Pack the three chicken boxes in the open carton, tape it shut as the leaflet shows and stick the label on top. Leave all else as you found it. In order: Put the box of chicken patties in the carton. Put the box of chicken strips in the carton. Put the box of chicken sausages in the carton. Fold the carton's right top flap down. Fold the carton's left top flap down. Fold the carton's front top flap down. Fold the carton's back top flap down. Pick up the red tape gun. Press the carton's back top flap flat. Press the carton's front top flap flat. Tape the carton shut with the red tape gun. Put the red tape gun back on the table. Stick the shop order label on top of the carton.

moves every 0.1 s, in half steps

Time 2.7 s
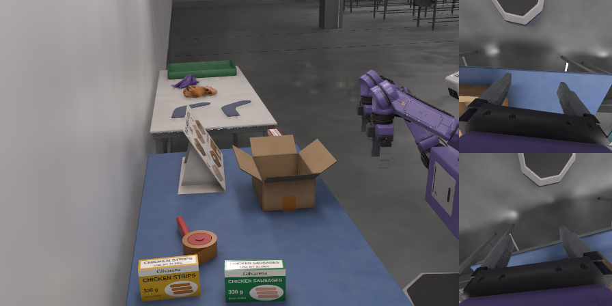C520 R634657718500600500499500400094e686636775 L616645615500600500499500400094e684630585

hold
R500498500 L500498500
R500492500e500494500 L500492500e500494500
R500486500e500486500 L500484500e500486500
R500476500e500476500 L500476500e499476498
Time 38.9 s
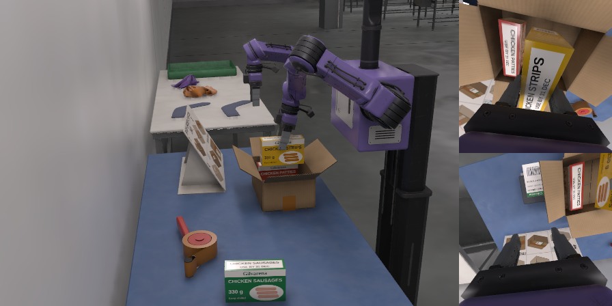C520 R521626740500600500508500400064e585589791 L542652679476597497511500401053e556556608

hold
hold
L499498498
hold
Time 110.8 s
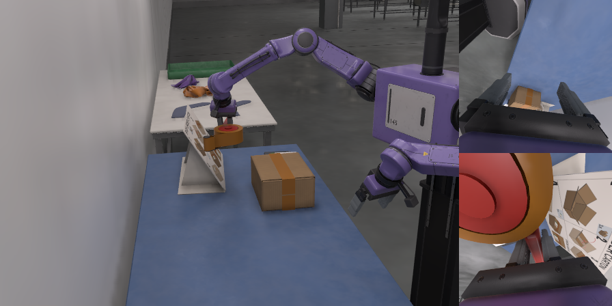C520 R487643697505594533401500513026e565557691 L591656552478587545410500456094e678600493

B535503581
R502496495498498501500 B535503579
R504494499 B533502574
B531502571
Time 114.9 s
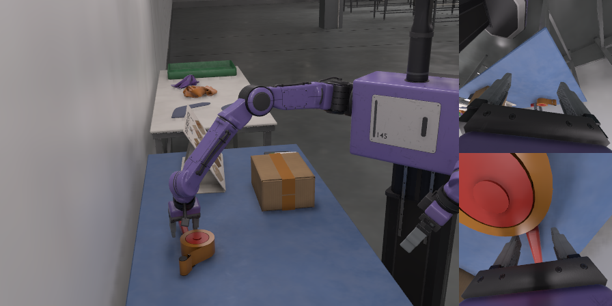C520 R455694599490594532404500470062e517590612 L609656512461587532437500423094e714600495

R514404475
R519400489e514416514
R523396498e517410523
R533398507e522406530
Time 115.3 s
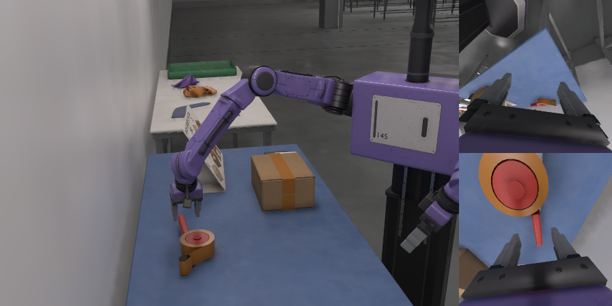C520 R459677597490594532405499470062e520575614 L609656512461587532437500423094e714601495

R543400507
R558408495
R568418481
R552444480
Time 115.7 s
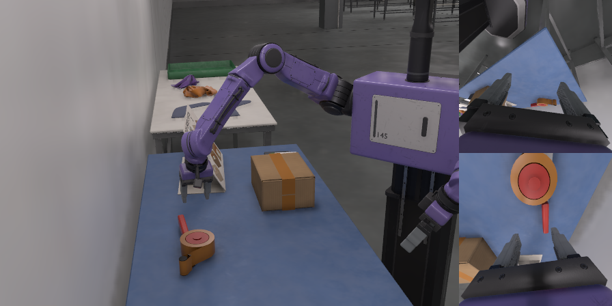C520 R468662596489594531405499470062e526559617 L609656512461587532437500423094e713600495

R530472489
hold
hold
hold
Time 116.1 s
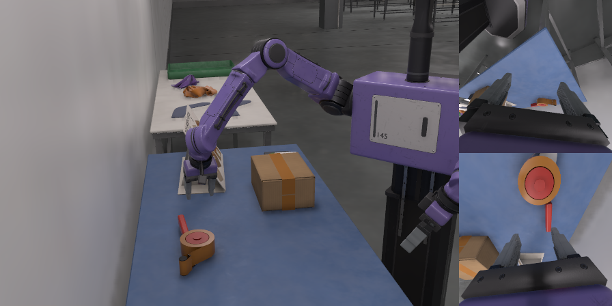C520 R470660595490594532404500470062e528556617 L609656512461587532437500423094e714600495

hold
B500500498
B500500493
B500500485
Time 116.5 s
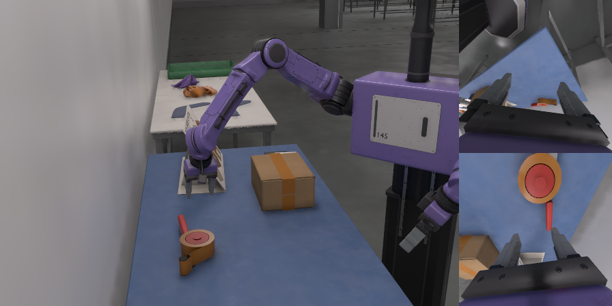C520 R470660597490594532404500472062e528556618 L608656512462587532436500423094e713600494

B500500476
R499500503 B500500468
R500500504 B500500461
L498500501 B500500454
